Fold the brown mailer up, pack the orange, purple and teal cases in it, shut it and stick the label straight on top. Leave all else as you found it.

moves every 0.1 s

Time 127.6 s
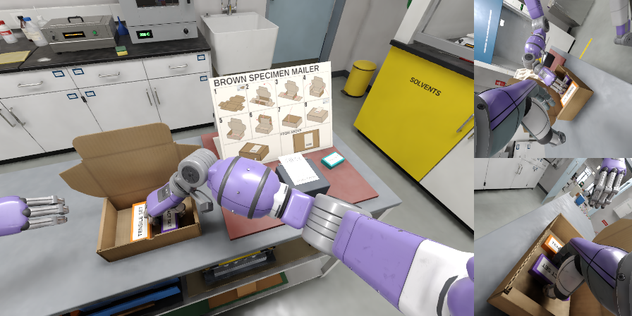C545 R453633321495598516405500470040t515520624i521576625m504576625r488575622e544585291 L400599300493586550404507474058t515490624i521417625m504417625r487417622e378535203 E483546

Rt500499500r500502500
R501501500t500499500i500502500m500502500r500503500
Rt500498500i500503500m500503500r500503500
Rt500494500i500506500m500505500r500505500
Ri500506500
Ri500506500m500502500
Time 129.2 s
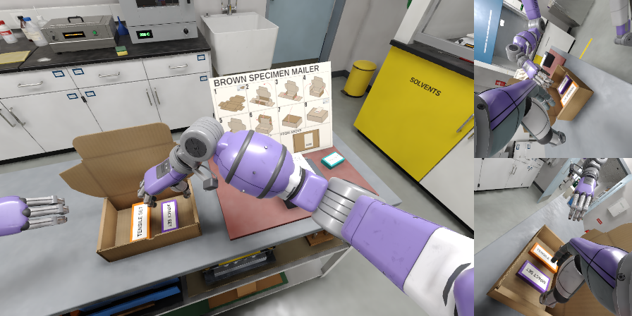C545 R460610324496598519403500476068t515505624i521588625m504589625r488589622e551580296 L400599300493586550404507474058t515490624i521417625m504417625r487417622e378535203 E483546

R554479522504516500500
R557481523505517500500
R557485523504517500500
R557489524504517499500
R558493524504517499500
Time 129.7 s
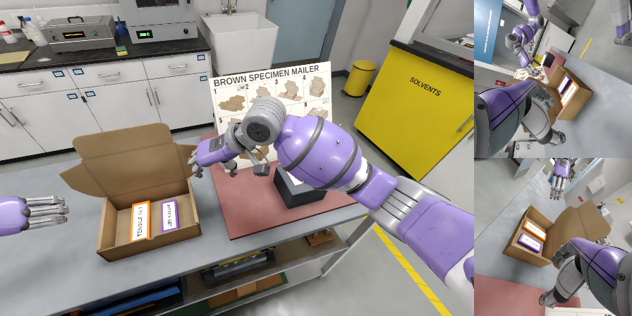C545 R490601336502596527400500507069t515505624i521589625m504589625r488589622e576576293 L400599300493586550404507474058t515490624i521417625m504417625r487417622e378535203 E483546

R559497524504517498500
R558499524504516498500
R559500525505517498500
R558501524505517498500
R559501524504517498500
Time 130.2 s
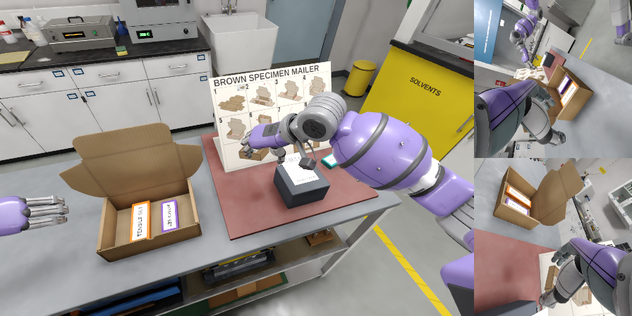C545 R523600350514594532408501538069t515505624i521589625m504589625r488589622e596570284 L400599300493586550404507474058t515490624i521417625m504417625r487417622e378535203 E483546

R558501524504516498500
R558503524504517498500
R556508524504517498500
R557512525504517497500
R556517524504517496500
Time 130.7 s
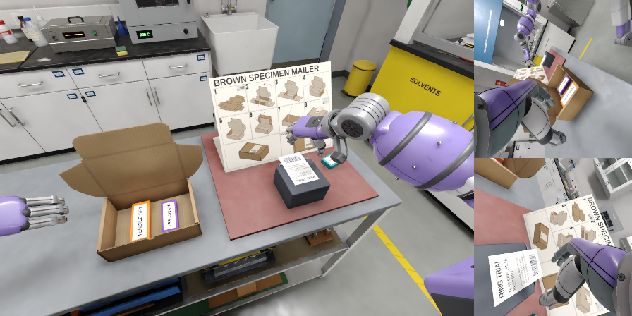C545 R554603363528591532424500565069t515505624i521589625m504589625r488589622e607563276 L400599300493586550404507474058t515490624i521417625m504417625r487417622e378535203 E483546

R556521523504517496500
R554524523503517496500
R553525523503517496500
R539519517503512497500
R517509507
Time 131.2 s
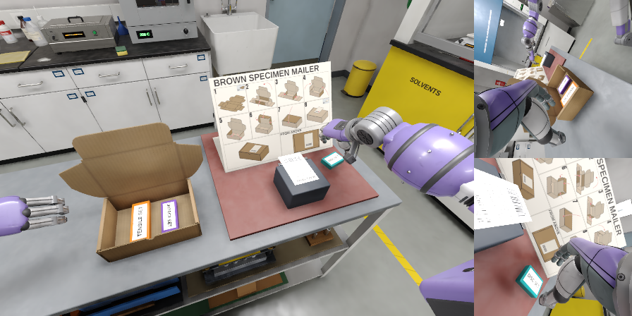C545 R582614374542587527446500584069t515505624i521589625m504589625r488589622e606565274 L400599299493586550404507474058t515490624i521417625m504417625r487417622e378535203 E483546

R503502501
R499500500
R499500500500501500500t500501500i500499500
R499507500t500505500i500495500m500495500r500495500
R499518499500500500500
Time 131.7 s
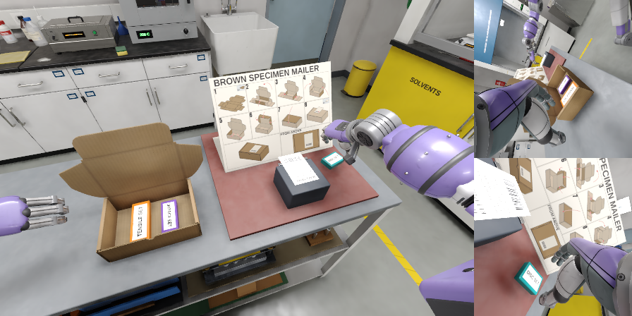C545 R583615375542587527447500585067t515506624i521587625m504588625r488589622e606566274 L400599300493586550404507474058t515490624i521417625m504417625r487417622e378535203 E483546

R499526499t500505500i500495500m500495500r500495500
R499527499t500501500i500499500m500499500r500494500
R499524499t500507500i500496500m500498500r500494500
R499522499t500502500i500497500m500497500r500498500
R499514500t500507500i500492500m500492500r500495500
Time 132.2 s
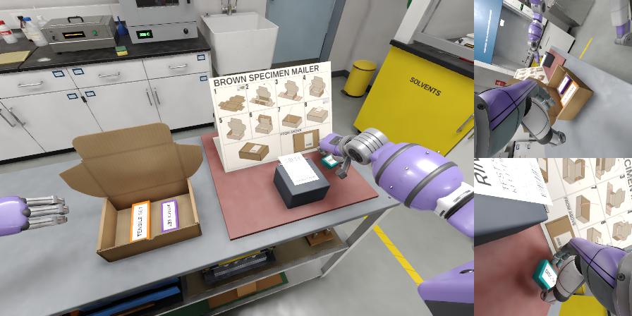C545 R582628374542587527447500585054t515513624i521581625m504583625r488580622e602572274 L400599300493586550404507474058t515490624i521417625m504417625r487417622e378535203 E483546

R500506500t500504500i500495500m500489500r500495500
Ri500495500m500495500
Rt500504500i500495500m500495500r500495500
Rt500499500i500498500m500499500
Rt500507499i500497499m500497499r500495500
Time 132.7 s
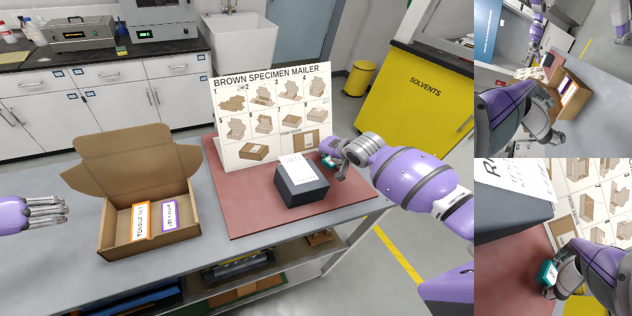C545 R582630374542587527447500585043t515516625i521575626m504574626r488573622e601573274 L400599300493586550404507474058t515490624i521417625m504417625r487417622e378535203 E483546

Rt501514498i500494499m500496499
Rt501519496i500492498m500494498
Rt501517497i500492499
R499490500t501518496i500489498m500491498r500498500
R497473499
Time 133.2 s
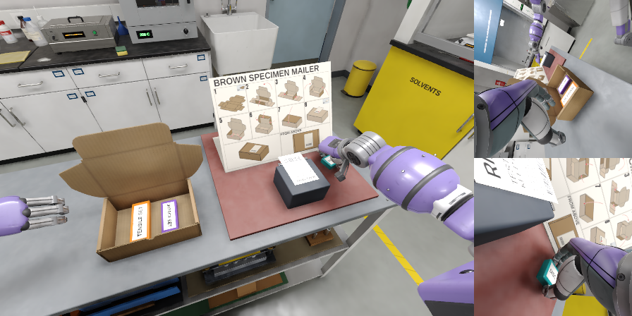C545 R582629374542587527447500585040t516519624i521574625m504574625r488570622e602572273 L400599300493586550404507474058t515490624i521417625m504417625r487417622e378535203 E483546

R486463495500496500500
R470464488500491500500
R457468482500487500500t500516497i500491499m501492498
R449469479500485500500t500518496i500490498
R445471477499485500500
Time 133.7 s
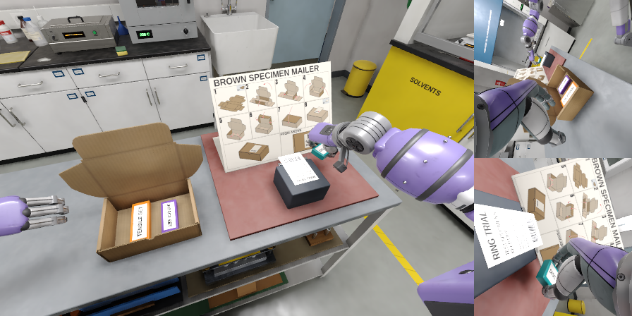C545 R565610367537586534433500574040t516519624i521574625m504574626r488569622e607566273 L400599300493586550404507474058t515490624i521417625m504417625r487417622e378535203 E483546

R445473477499485500500r500497499
R444477477500485501500
R443484477500485501500
R442491476500485500500t500515497i500492499
R439496475500484500500t500513498i500493499m500493498
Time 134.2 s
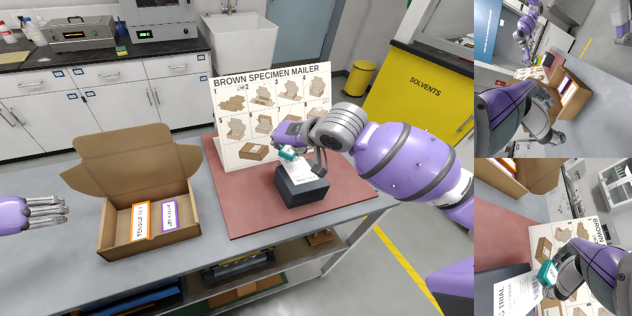C545 R534600355527586543415500553040t515519624i521574625m504574626r488566621e601569279 L400599300493586550404507474058t515490624i521417625m504417625r487417622e378535203 E483546

R438500475499484500500t500512498
R440500476499485500500
R439500475500485501500
R439500475500485501500
R439500475500485500500
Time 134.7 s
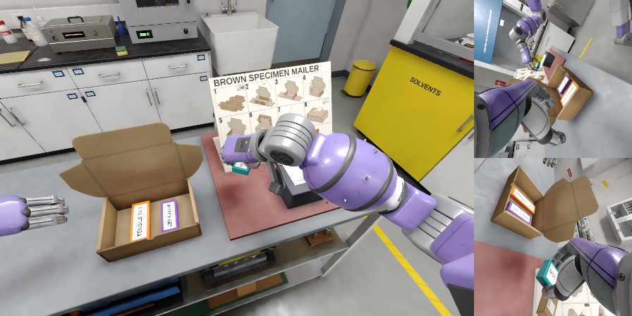C545 R501600341514587548404500527040t515518624i521574625m504574625r488566621e583579286 L400599300493586550404507474058t515490624i521417625m504417625r487417622e378535203 E483546

R440500476500485500500t500514498
R440501476500485501500t500513498
R439503475500484501500
R442507476500484500500t500514498i499493499
R441512475499484500500t500513498
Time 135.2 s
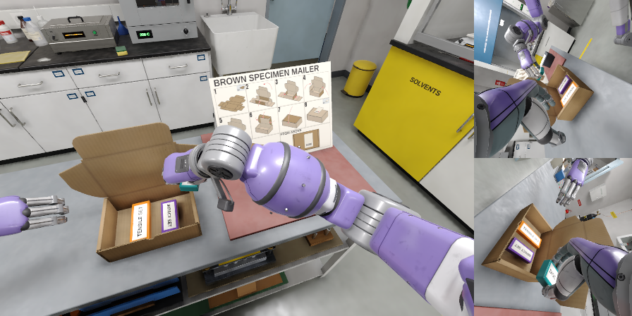C545 R468602328500586550400501498040t515518624i521574625m504574625r488566621e560584292 L400599300493586550404507474058t515490624i521417625m504417625r487417622e378535203 E483546

R442514476499485501500t500515497
R441515476500485501500t500517497i500491499m500492498
R447518478500486500500t501519496i500490498
R455521481500488501500
R470528488500492501500t501518496i500491498
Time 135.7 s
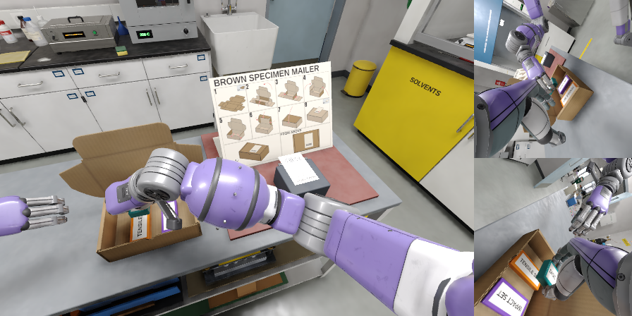C545 R438611316487587548404501473040t515519624i521573625m504574625r488566621e538585291 L400599300493586550404507474058t515490624i521417625m504417625r487417622e378535203 E483546

R487536495
R498536500
R501529500t500516497
R501519500t500508499i500496499m500496499
R501509500t500499500i500501500m500501500
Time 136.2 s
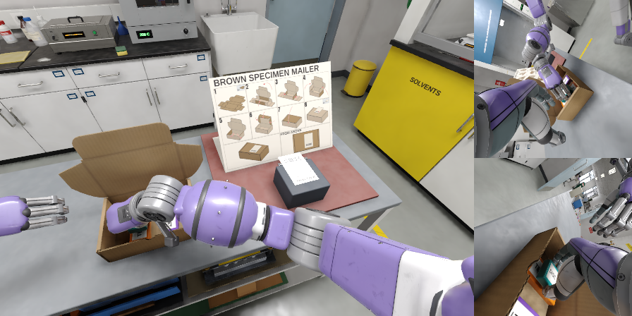C545 R435626315485587548405500470040t515519624i521574625m504574626r488566621e536588287 L400599300493586550404507474058t515490624i521417625m504417625r487417622e378535203 E483546

Rr500501500
Rt500499500i500502500m500502500r500502500
Rt500498500i500502500m500502500r500503500
Rt500497500i500503500m500503500r500504500
Rt500495500i500505500m500505500r500511500
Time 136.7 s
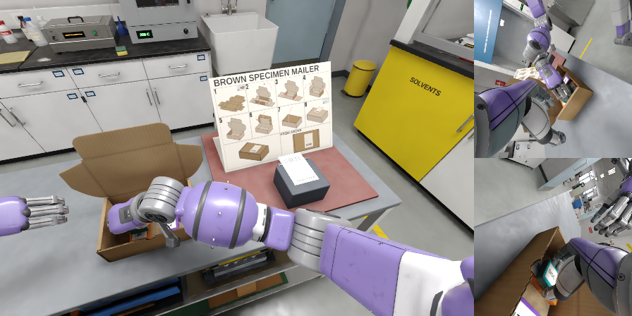C545 R435627315485587548405500470046t515515624i521577625m504577626r488569621e536588286 L400599300493586550404507474058t515490624i521417625m504417625r487417622e378535203 E483546

Rt500497500r500512500
hold
R500498500 L503500501
R500490500r500502501 L514500504
R501479501 L525500507
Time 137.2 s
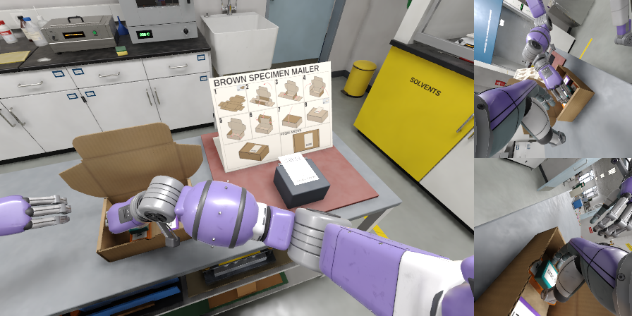C545 R435625315485587548405500470053t515512624i521581625m504581626r488581621e536588287 L402599300493587550404507474058t515490624i521417625m504417625r487417622e378535203 E483546

R504467502 L531500509
R512462504 L531500510
R529468509 L531501509
R545477514 L531501509
R556482518 L532500509
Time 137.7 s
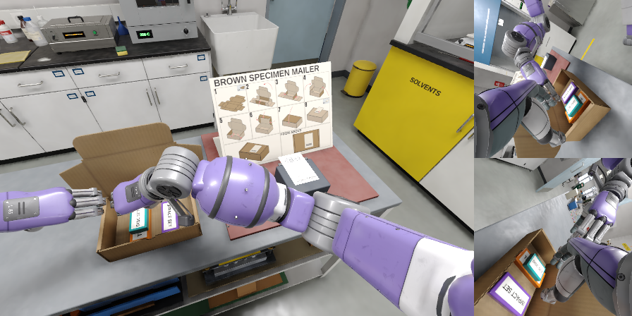C545 R447609319485587548405500470053t515512624i521581625m504581626r488582622e546584293 L419599305493587550404507474058t515490624i521417625m504417625r487417622e378537210 E483546

R554485517 L528499508
R533492510 L516500504
hold
hold
R499500500 L499500500
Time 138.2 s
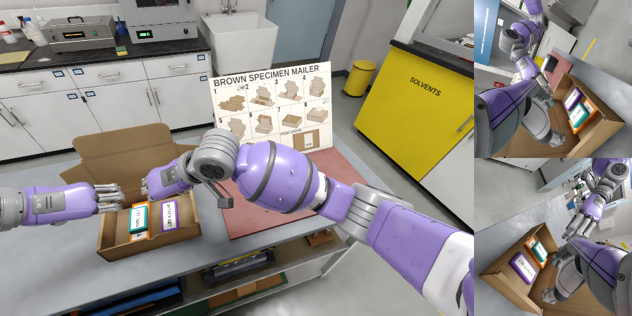C545 R461605323485587548405500470053t515512624i521581625m504581626r488582622e560581294 L426599307493586550404507474058t515490624i521417625m504417625r487417622e379538214 E483546

B500501500
B500505500
B500511500
B500519500
B500525500
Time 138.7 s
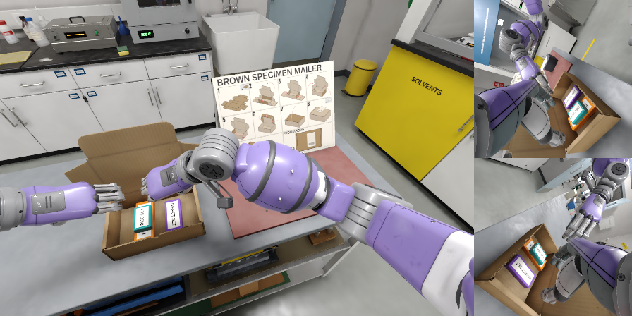C545 R461604323485587548405500470053t515512624i521581625m504581626r488582622e559581294 L426599307493586550404507474058t515490624i521417625m504417625r487417622e378538214 E483546

B500530500
B501532500
B501533500
B500531500
B500527500
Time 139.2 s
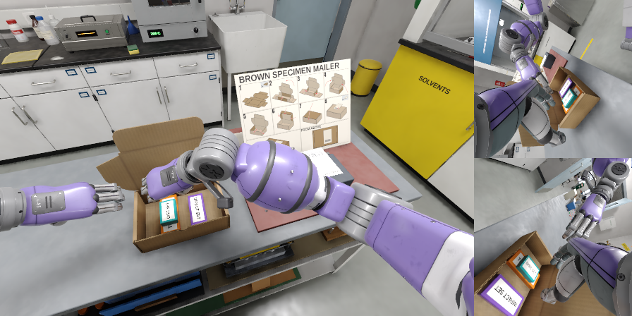C545 R461605323485587548405500470053t515512624i521581625m504581626r488582622e560581294 L426599307493586550404507474058t515490624i521417625m504417625r487417622e379538214 E483546

B500523500
B500516500
B500509500
hold
hold
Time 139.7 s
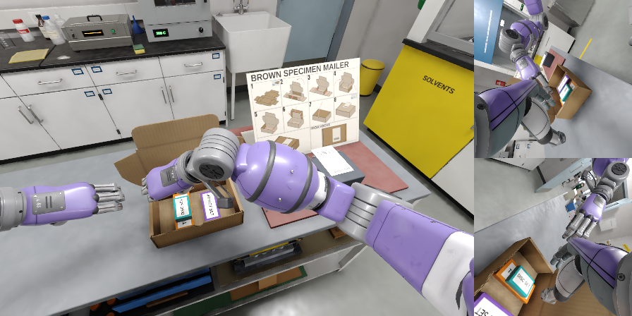C545 R461605323485587548405500470053t515512624i521581625m504581626r488582622e560581294 L426599307493586550404508474058t515490624i521417625m504417625r487417622e379538214 E483546

hold
hold
hold
hold
hold
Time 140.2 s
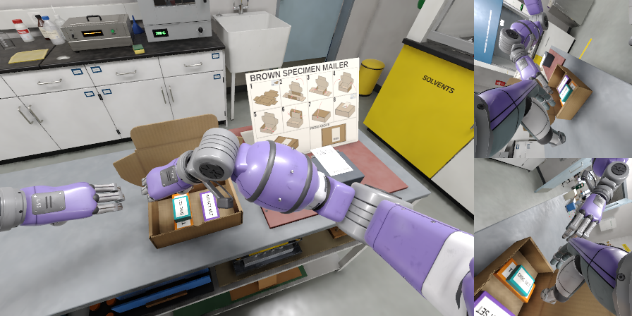C545 R461604323485587548405500470053t515512624i521581625m504581626r488582622e559581294 L426599307493586550404507474058t515490624i521417625m504417625r487417622e379538214 E483546

R528498508499495501500t500498500i500502500m500502500r500502500 L502494509500504500500
R555496517499490502500 L503489518500509500500
R567493523499488503500 L505486523499511500500
R564490526498488503500 L505486523499510500500
R556483530498488502500 L504485523500510500500
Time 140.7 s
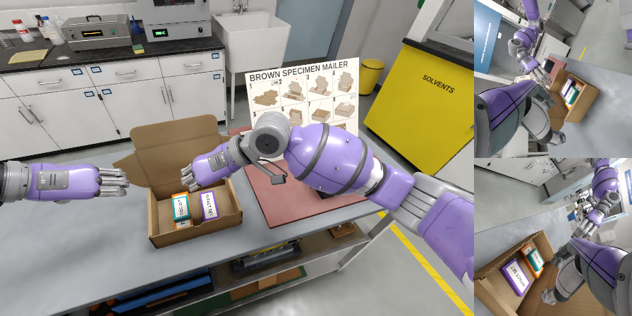C545 R485602331475587543411496455057t515511624i521583625m504583626r488583622e582572293 L428594316500587549401507488058t515490624i521417625m504417625r487417622e380540224 E483546

R547475535498488502500 L504486522500510500500
R538468541498488502500 L504486522500510499500
R531465542498489502500 L504487521500510499500
R518475527499493501500 L503492513500506500500
hold
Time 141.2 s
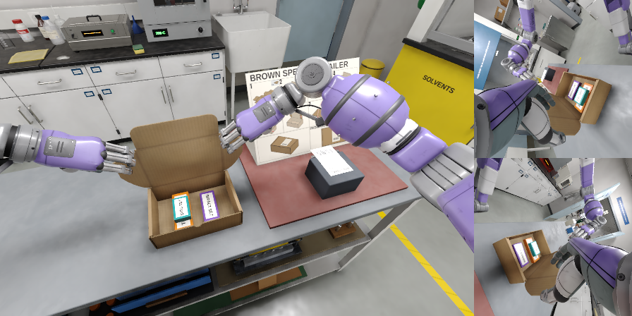C546 R504587349464587534421491439057t515511624i521583625m504583626r488584622e586561297 L430587326510587549400508505058t515490624i521417625m504417625r487417622e384541236 E483546

L500499500
L500499499500500500500
R500500501500500500500 L500500500
hold
R500500500
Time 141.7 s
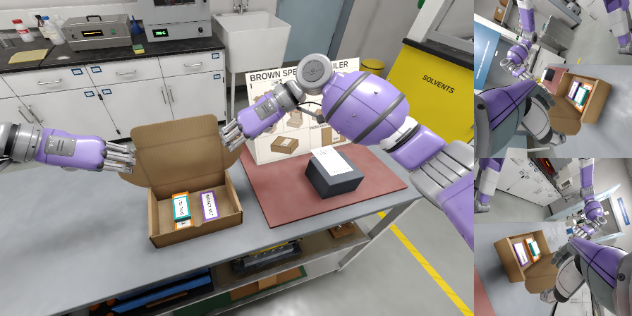C545 R504587350464587534421492439057t515511624i521583625m504583626r488584622e585561298 L430587326510587549400508505058t515490624i521417625m504417625r487417622e384541237 E483546

R500501500500499500500 L500501500500501500500
R499504503500494500500 L498504503500507500500
R498507507500487500500 L497507507500513500500e508503517
R498510509500484500500 L497510509500515500500
R497510508500484500500 L498510509500516500500
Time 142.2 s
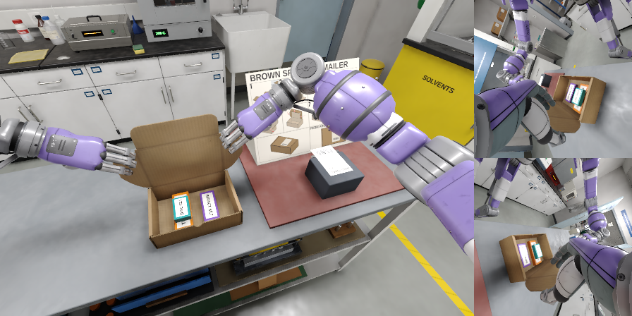C545 R503590352459587528432492427057t515511624i521583625m504583626r488584622e579561301 L430590329517587547403508521058t515490624i521417625m504417625r487417622e387542243 E483546

R494509505500485500500 L501509507500515500500
R491507503500487500500 L505507507500512500500
R485507499500495500500 L512507507500505500500
R481506495500503499500t500503500i500497500m500498500r500497500 L518506507500497500500t500497500i500503500m500503500r500502500
R485503493501511499500t500506500m500498499 L516503503500489501500t500495500m500501500
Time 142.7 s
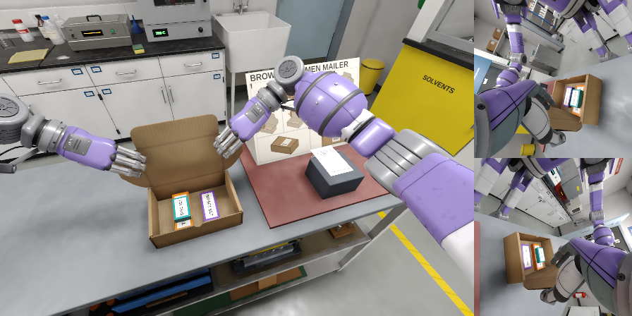C545 R497594352455587522444491418057t515511624i521582625m504583626r488583622e570562305 L435594332524587544407509534057t515489624i521417625m504417625r487417622e392545251 E483546

R493500494501516500500t500501500i500498500m500497500r500498500 L509501499500485501500t500498500i500502500m500502500e490496486
R499500494500515501500t500502500i500499500m500499500r500494500 L505500496500485500500
R501500495500513500500t501508500i500496500m500498500r500499500 L503499495500487500500t501493500i500504500m500503500r500501500
R501500495500513500500t501516498i500492499m500496499r500498499 L502500495500487500500t501486498i500507499m501504499r500502500
R501500494500515500500t502517498i500491499r500497499 L503500495500485500500t502482498i500509499m501505499
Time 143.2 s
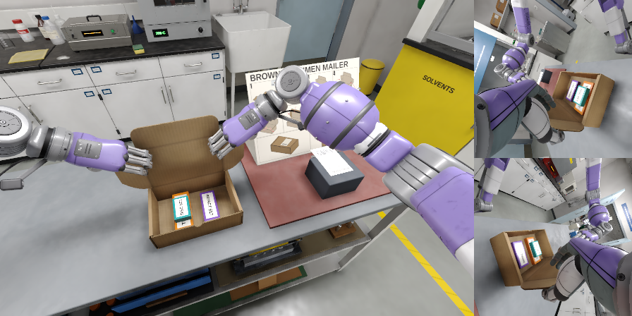C545 R495594350463587533424492435045t515518624i521577625m504579625r488581622e578565300 L437594331511587548401508510047t515484624i521423625m504421625r488418622e388544244 E483546

R500500493500516500500t502516497i500491499m500493499r499498499 L504500494500483500500
R498500493500517500500t501513497i500492499m500493499r499498500 L505500495500483500500t501487497i500508499m500506499
R497500493500518500500m500494500 L506500496500482500500t501489497i500507499m500507499
R497500493500519500500t502511498i500495499m500495500 L507500496500481500500t501489498i500507500m500507500e495486494
R496500493500518500500t502510498i500496500m500496500 L508500496500482500500i500505500m500505500r500502500
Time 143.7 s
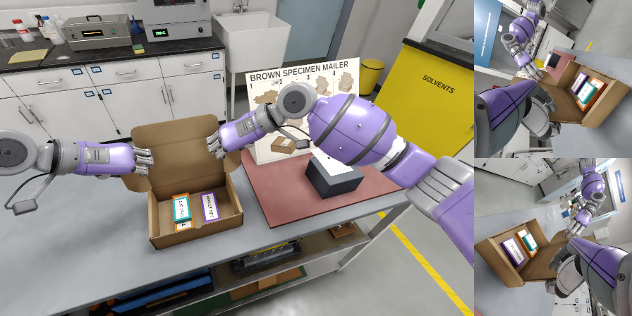C545 R495594346476587543408493462022t514530622i521565624m504570624r488580621e586567295 L439594329495587549403507477023t515470622i521435624m504430624r488419622e384539238 E483546

R496500493500515500500t502509498i500496499m500496499 L508500497500485500500t502491498i500504499m500504500r500502500
R495500493500509500500t502509498i500496500m500496500r500498500e503499498 L508500497500491499500t502491498i500505499m500504500r500502500
R496500493i500496500m500496500r500498500 L507500497t502491498m500504500r500502500
R496500494t502508498r500498500 L507500497r500502500
R495500494t502508498i500497500m500497500 L507500498t501492498i500503500m500503500
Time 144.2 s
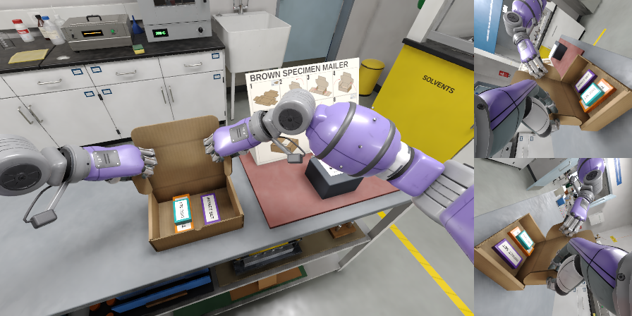C545 R493594343482587546403493476010t515536622i521559623m504564624r488577621e587567293 L443594327489587548407508464010t516463622i521441623m504436624r488422622e384537238 E483546

R495500495t501508498i500497500m500497500r500498500 L507500499t501493498m500503500r500502500
R496500497t501508498i500497499 L505500499t500493498i500503500m500503500r500502500
Rt501508498i500497499m500497499r500498500 Lt500493498i500503499m500503499r500502500
R499500499t501508498 Lt500493498m500503499r500502500
R500500500500500500500i500498500m500497500r500498500 L500500500t500493498i500502500r499502500
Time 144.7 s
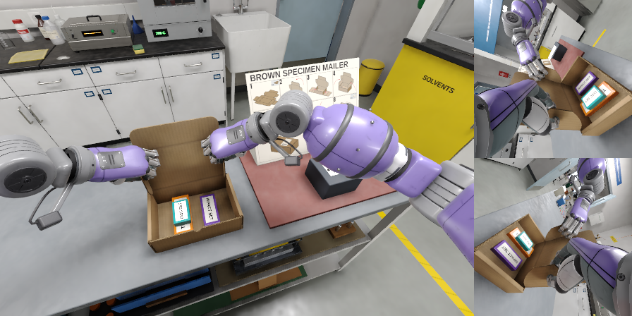C545 R492594342482587546403493476002t516540621i521556623m504560623r488574621e587567293 L444594326489587548407508464003t516460621i521444623m505440623r488425622e384538238 E483546

Ri499497500 Lr499502500
Rr500498500 Lt500493498i499503500m500501500r500502500
R498500499t501508498i500496499m500498500 L501500500m500502500r500502500
R497500498t501508497 L502500500t501492498i500504499r500502500
R497500498t501509497i500496499m500498500r500498500 L503500501r500502500
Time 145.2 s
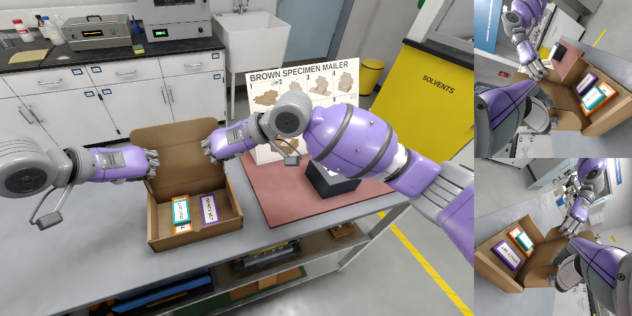C545 R492594342482587546403493476000t516541622i521555623m504557624r488572621e586568294 L445594326489587548407508464001t516459622i520445624m505442623r488428622e384538238 E483546

R497500498t501510497i499495499 L503500501t501491497i500504498m500502500r500502500
R496500498m500498499 L503500501i499505498r500502500
R497503495503501501500t501510496i500494498r500499500 L503503498503499502500r500502500
R499508490509503502500t501511496m500498500r500499500 L505508492508497504500t500490496r500502500
R502512486513504503500i500493498 L506512487513496506500r500502500
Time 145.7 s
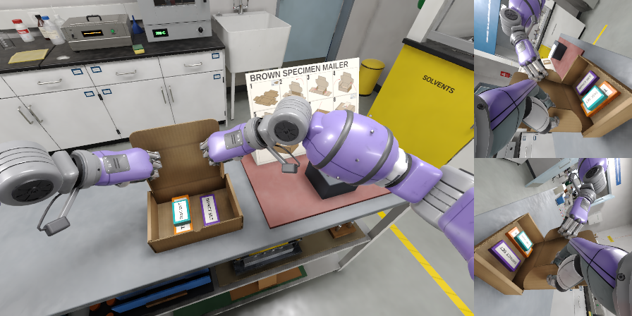C545 R491595340482583552403493478000t515540622i521555624m504555623r488570621e588569291 L447595325485584553408507463000t516459622i520444624m505444623r488431622e384540237 E483546

R504515485515502504500 L506514486516497506500t501491497r500502500
R504516486517501505500t502512496 L505515486517499505500r500502500
R504517487517500505500i500493497 L504516487516500505500i501506498r500502500
R503518488517500505500 L503518488517500506500r500502500
R503519489517500505500 L503518489517500506500r500502499
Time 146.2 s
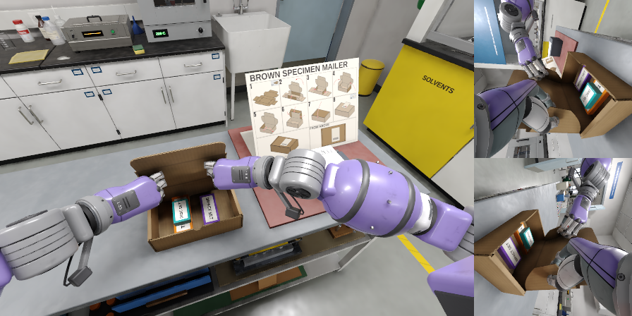C545 R493600333476562575403490477000t514541623i521555624m504554624r488569621e596576277 L449601319477562575408510463000t516459622i521444624m505444623r488434621e384556225 E483546

R503518489516500504500 L503518490517500506500m500501500
R503518490515499503500 L502517491516501506500i499507498r500502500
R504517492514498502500 L500516492513502506500
R505515494513496501500 L498514493511503507500t501490496e508515480
R507513497511494499500 L495512494508505508500r500501500e504508484
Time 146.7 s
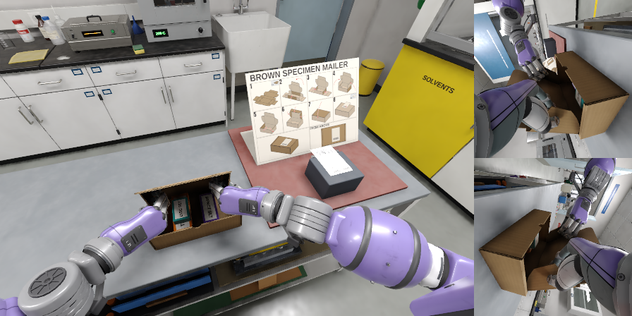C545 R495607328470538588405491471000t514541623i521555624m504554624r488570621e598584261 L450607314474538589406509469000t516459622i520444624m505445623r488436621e390570212 E483546

R509510500509493496500t504511496r499499500 L492510495505507509500i500508497m500501500r500502500e499500488
R508508501506493495500 L492507496502507507500
Rt504512496i499491497m501497499 L495503499501504504500
Lr500502500
R501503501500500499500r500499500
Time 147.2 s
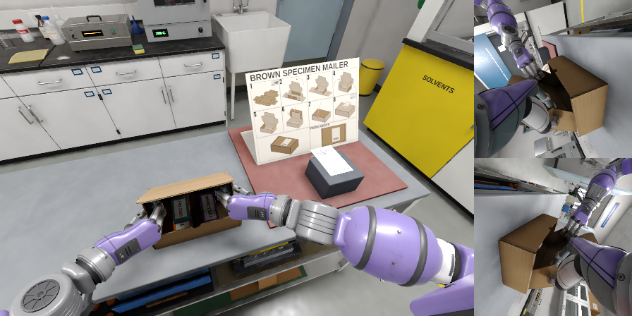C545 R497609328464531588407498462000t515542623i521555625m504555624r487569621e602579263 L448609312479531593403501478000t516459622i521445624m505445624r488438621e389569208 E483546

hold
hold
R500502501 L500500500t501492498i500506498r500501500
Lt500497499i500502499m500501500
L499500499t500501500i500499500m500499500r500499500
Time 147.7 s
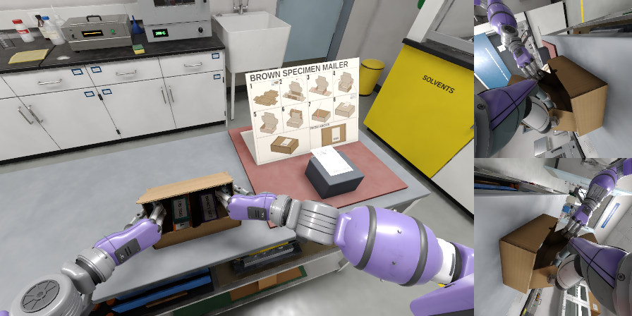C545 R497609328464530588407498462000t515541623i520555625m505555624r487568621e602579263 L447609312479531593403501477000t516459623i521445624m505445624r488440621e389569208 E483546

L499499497i500498500m500498500r500498500
L501497491t500501500i500498500m500497500r500496500
L503494482t500501499i500497500m500497500r500496500
L506490471t500506500i500493500m500494500r500494500
Rt505512495i500491496m500497499r500499500 L506488464499499499500t500504501i500497501m500497501r500499500
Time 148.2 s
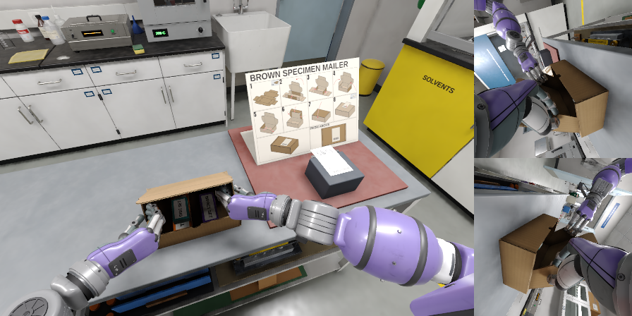C545 R497609328463530588407498462000t515541623i520555625m505555624r487568621e602579263 L449607304479531593403501477007t515463622i521441624m505441624r488435621e388566203 E483546

L497488469495495496500t500510502i500492501m500492501r500495500
L485490480491491492500t500514501i500488501m500488501r500490500
L473493493486487489500t500519501i500483500m500484501r500484500
L465495502483484487500t500521500i500481500m500483500r500483500
L465492510481483486500t500520500i500482500m500481500r500484500
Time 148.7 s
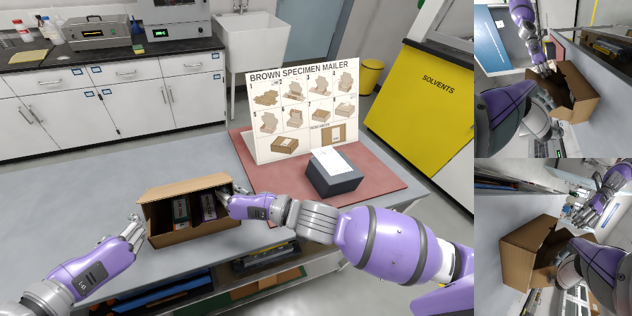C545 R497609328464530588407498462000t515541623i521554624m504555625r487567621e602579263 L439603295469552580409510459046t515484624i521422625m504423625r488419621e382553197 E483546

L469488516480483486500
L478485523481485488500e494487522
L484484529481487490500i500498500e496494531
L489484534480489490500
L492484541478488489500
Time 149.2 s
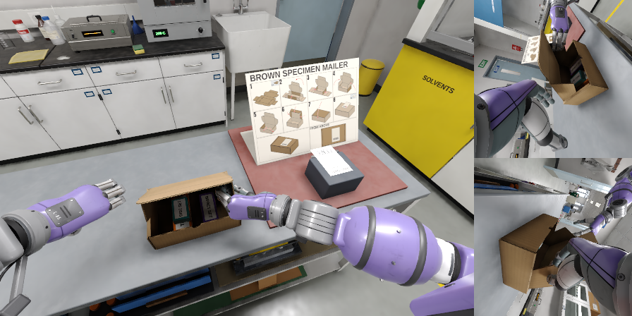C545 R497609328464530588407498462000t515541623i521554624m504555625r487567621e602579263 L427596307466582546426507433073t515497624i521410626m504409625r488409621e380547211 E483546

Rt506513495m500498499r500499500 L498484548477485488500
L512489549480480488500
L525496545484476489500
L535501544485473490500e535509569
L539506541486473491500e541505564
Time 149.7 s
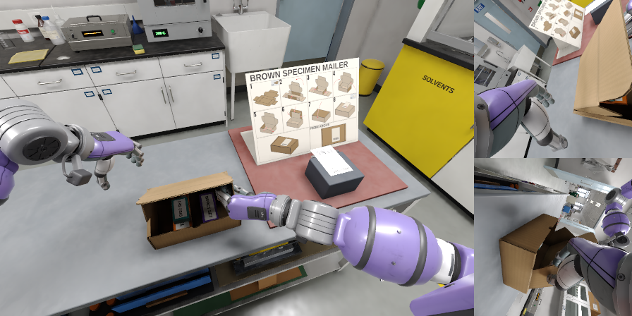C545 R497609328464530588407498462000t515541623i521554624m504555624r487566621e602579263 L435593330477597503456492410073t515497624i521410626m504409625r488409621e392552247 E483546

L540513537488473491500
L538518531490472491500
L535522525491472491500
L529522517493476492500
L520521504496486495500
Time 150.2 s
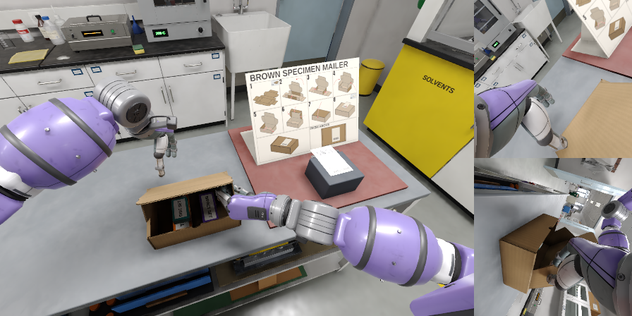C545 R497609328464530588407498462000t516541623i521554624m504555625r487566621e602579263 L455601344499597476500476403073t515497624i521410626m504409625r488409621e414556269 E483546

Rt504508497i499494498m500499500r500499500 L510516495
Rt501502500i500499500r500499500 L504510493
R501501500t500499500i500501500m500501500r500501500 L501505496
R502501500t500499500i500501500m500502500r500503500 L501503498
R502501498t500498500i500502500m500502500r500504500
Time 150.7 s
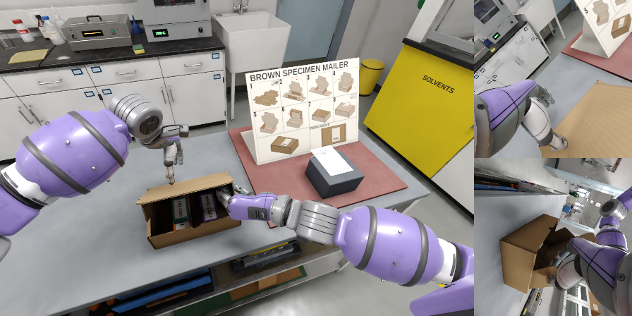C545 R498609328464531588407498462001t515540623i521556625m504557625r487566621e602579263 L458606342501597476504476403073t515497624i521410626m504409625r488409621e415559268 E483546

R504499494t500498500i500502500m500503500r500504500 L500501499
R507495487t500492500i500507500m500507500r500507500
R512490475t500491501i500508500m500507500r500505500
R513489470t500492501i500507500m500506500r500502500 L500501498
R509493480t500495501r500498500e511491486 Lt499500501
